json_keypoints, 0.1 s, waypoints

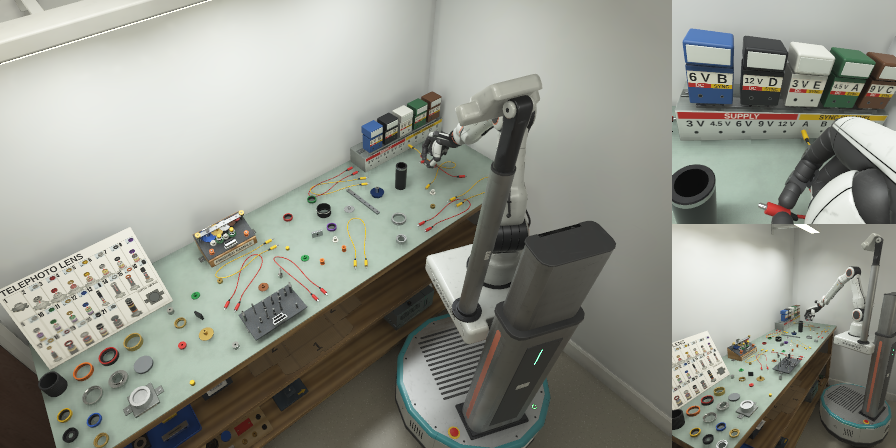R 644 -9 922, 3 38 -93, 99 -14 -2, 0, tips 25 53 154, 26 79 157, 9 64 89, -15 61 79, -32 60 72. Base. Camera -701 666 2110, 68 -14 -72, -26 -96 -7
{"arm": {"points": [640.5, -54.0, 1033.5, 634.5, -7.5, 922.6, 654.3, -10.4, 922.1], "thumb": [24.6, 52.5, 154.2], "index": [25.9, 79.1, 156.7], "middle": [9.0, 64.1, 88.9], "ring": [-14.6, 61.1, 79.1], "little": [-31.5, 60.1, 71.7]}, "base": [0.0, 0.0, 0.000]}

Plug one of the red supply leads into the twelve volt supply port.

{"arm": {"points": [664.0, -82.4, 1061.2, 659.2, -29.9, 952.9, 678.5, -35.1, 951.4], "thumb": [24.7, 60.0, 150.7], "index": [27.5, 73.4, 153.6], "middle": [9.0, 63.8, 89.2], "ring": [-14.2, 60.6, 79.8], "little": [-30.6, 59.6, 72.0]}, "base": [-0.2, 0.3, 0.000]}
